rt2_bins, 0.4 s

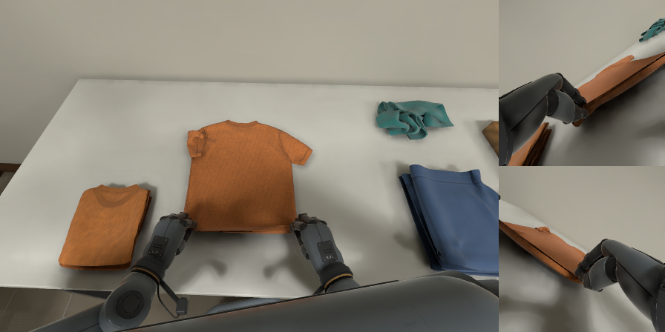R 304 -158 843, 56 14 -82, 83 -2 56, 0, tips 14 49 119, 24 53 124, 6 59 126, -13 50 121. L 354 103 843, 49 -27 -83, -79 28 -55, 0, tips 16 -40 124, 24 -53 125, 6 -51 125, -13 -48 121. Base. Head -9 56. Camera 120 -11 1440, 55 -9 -83, -16 -99 0

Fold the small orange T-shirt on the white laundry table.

0 121 128 120 128 131 128 255 128 128 128 128 128 128 128 128 128 128 128 128 124 129 121 128 130 128 255 128 128 128 128 128 128 128 128 128 128 128 128 128 128 128 128 128
